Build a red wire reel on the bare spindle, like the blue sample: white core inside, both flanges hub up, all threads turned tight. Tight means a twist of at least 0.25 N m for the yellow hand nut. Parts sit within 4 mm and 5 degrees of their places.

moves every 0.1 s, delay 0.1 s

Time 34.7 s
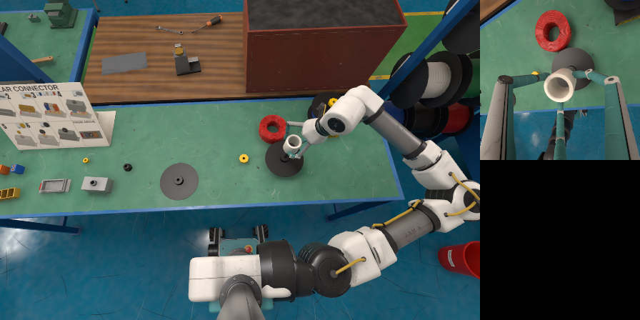C569 R546703341475595518567531432052t500472697i530518699m471518699e633652276

hold
hold
R500499499
hold
Rt500525493m549479479
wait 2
R497511501499500499500
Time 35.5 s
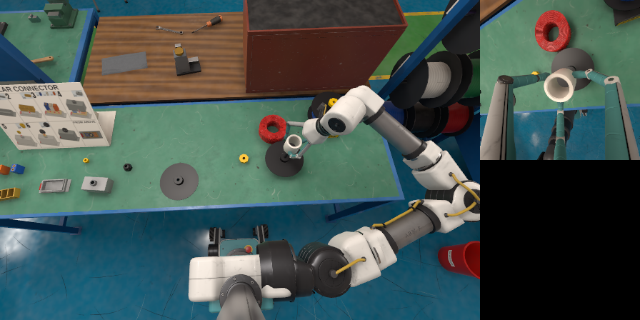C569 R546704341475595518567531432052t500472697i530518699m471518699e633652275

R496525503498500499500t500524494i451478479
R496543503
R497553502
R498552500
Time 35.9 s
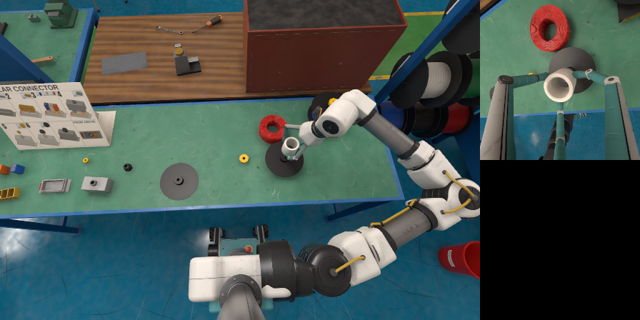C569 R545713342475596516567529432052t500471697i530518699m471518699e633654277

R499545499500500500500
R499535499
R499526499t500523494i450478478m550480479
R499519499
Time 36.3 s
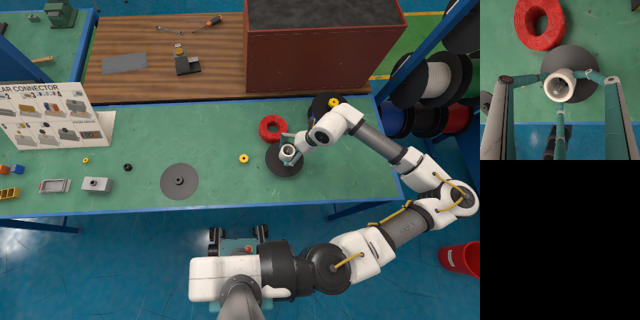C569 R545729342475596516567529432052t500471697i530518699m471518699e633659276

R499515498
R499509499i451479479
hold
hold
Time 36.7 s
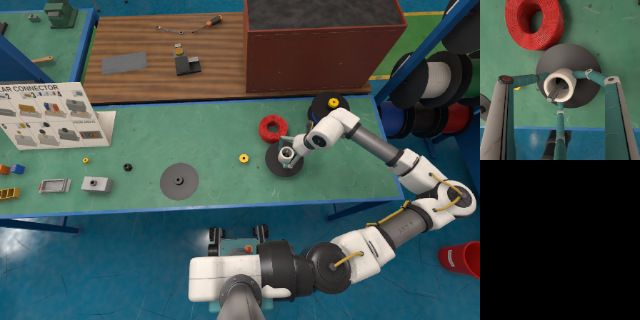C569 R545734342475596516567529432052t500471697i530518699m471518699e633660276

hold
Rt500511497i473489492m527489492
R499498499t500500501i500500501m500500501
Rt500499500i501500500m499500500
R499495499t500499500i501501500m499501500
R499486499t500498499i501501499m499501499e501493498
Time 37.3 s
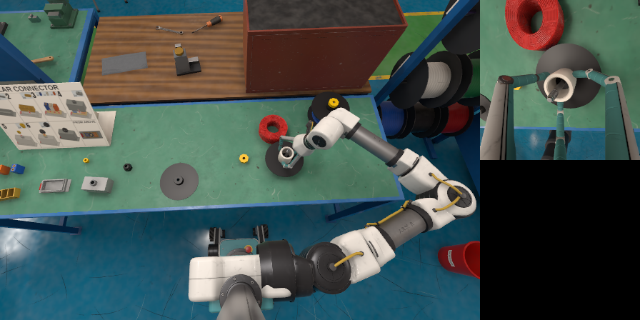C569 R545734342475596516567529432056t500470698i532519700m469519700e633660277

R498472500t500498500i501501500m499501500
R497457504502502498500t500490501i506503500m493503500
R494448510504504495500t500484501i511506500m489506500
R490455521507507491500t500480501i515507500m485508500
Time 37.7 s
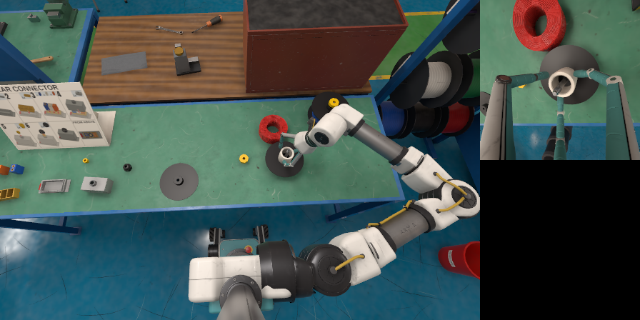C569 R545726342476596516567529432063t500465698i534521699m467521699e633657276

R485470533509510487500t500481501i515508500m485508500
R481489545508513485500t500482501i515508500m485508500
R479502553507515484500t500483500i515509500m485508500
R478514557505516485500t500484500i515509500m485508500e449490560
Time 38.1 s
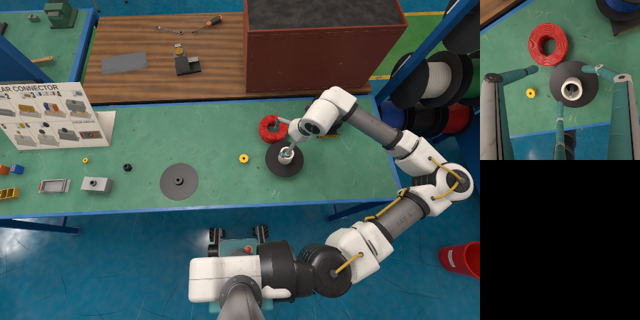C569 R542714353490596526563527427109t500439700i553531700m448531699e625652290

R479520557503515486500t500484500i515508500m485508500
R482521549502513488500i509505500m491505500
R486518537501510491500
R492513523501507494500
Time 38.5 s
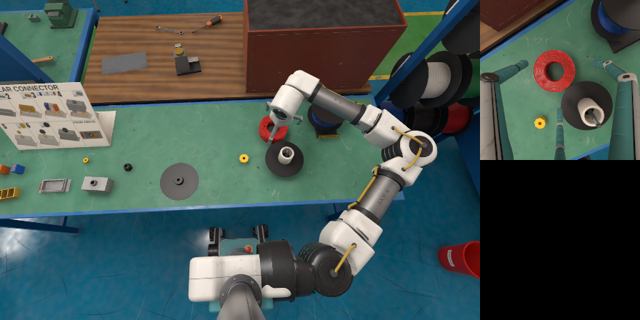C569 R537721373511595529553519418151t500418700i572541700m429541700e608650310

R495506513
R498502506
hold
R499499500501500500500
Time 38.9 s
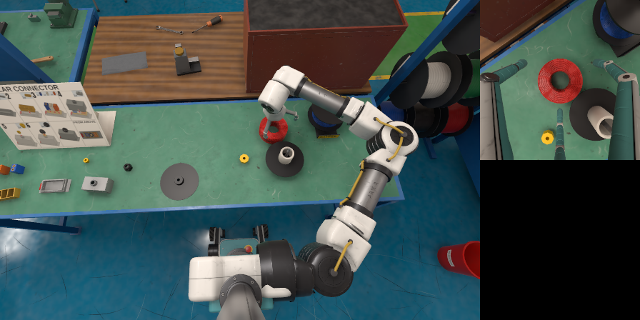C569 R536724379518594529549517415153t500417700i572541700m429541700e601650315

hold
hold
hold
R500509498496500502500
